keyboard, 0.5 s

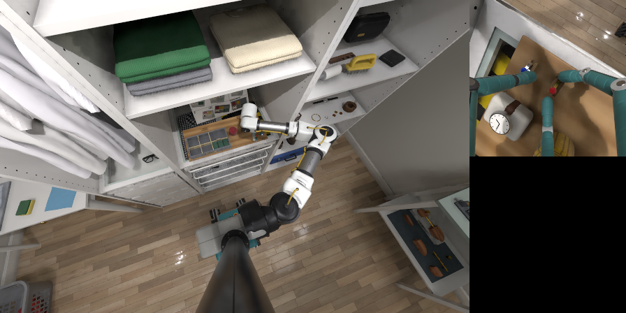R 151 936 552, 28 96 9, -91 29 -30, 34, tips 0 -23 199, 20 11 200, -20 11 199. Base. Camera 1030, 0 92 39, 100 0 0

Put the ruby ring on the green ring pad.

> x12 thumb 0 7 0 index -5 -3 -1 middle 6 -3 0
